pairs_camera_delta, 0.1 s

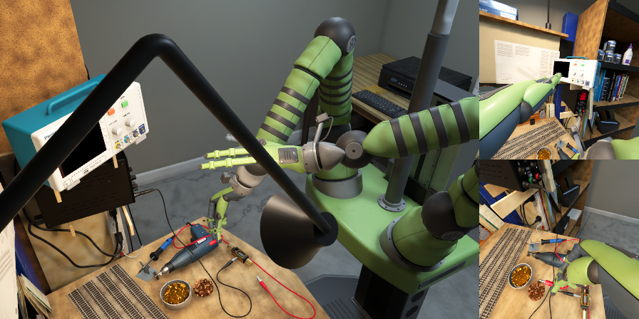R -61 215 1111, -14 99 1, -63 -10 77, 0, tips 16 34 146, 16 53 144, 6 35 74. L 23 19 933, -51 27 82, 86 6 51, 31, tips 63 -122 85, 27 -162 112, 4 -174 119. Camera 1848, 0 -82 -57

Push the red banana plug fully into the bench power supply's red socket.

R: position x=-34 y=-40 z=+16 rotation rx=-4.9 ry=+4.5 rz=-1.2 thumb thumb_x=-1 thumb_y=+6 thumb_z=+0 index index_x=+1 index_y=-6 index_z=-2 middle middle_x=+0 middle_y=+0 middle_z=-3 | L: position x=-36 y=+17 z=+36 rotation rx=-7.4 ry=+3.0 rz=+6.3 grip=+1 thumb thumb_x=+0 thumb_y=+0 thumb_z=+0 index index_x=+0 index_y=+0 index_z=+0 middle middle_x=+0 middle_y=+0 middle_z=+0
